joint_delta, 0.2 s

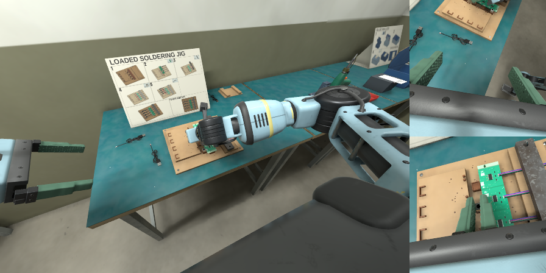R joints 117 39 -101 113 -146 71 87, 609 -157 39, 72 0 -70, 1 -100 0, 10. L joints 75 46 -21 122 -87 83 -19, 479 165 179, 21 -74 -64, -96 -27 0, 110. Torso joints 327. Base. Head -23 46. Camera 214 -31 448, 64 -27 -72, -38 -92 0

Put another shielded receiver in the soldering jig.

R498500499499498499501490 B500500500
